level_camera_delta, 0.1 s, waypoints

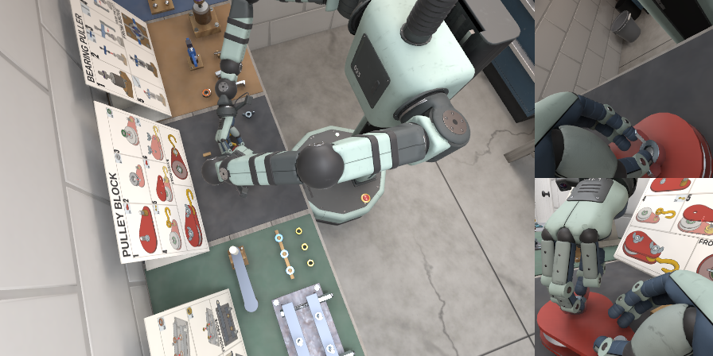R -85 922 376, 52 62 -59, -63 -20 -75, 20, tips 15 24 104, 20 56 105, 6 57 105, -8 34 55. L -59 910 323, 1 100 1, -55 1 -84, 15, tips 18 -29 103, 19 -56 105, 5 -56 105, -8 -34 55. Base. Camera 957, 1 95 30, 100 -1 0

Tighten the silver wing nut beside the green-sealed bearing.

R501512503503501500512t486489500i500500500m499501501r500500500 L499504496500505500523t484523501i503499500m500500500r500500500 B500501500
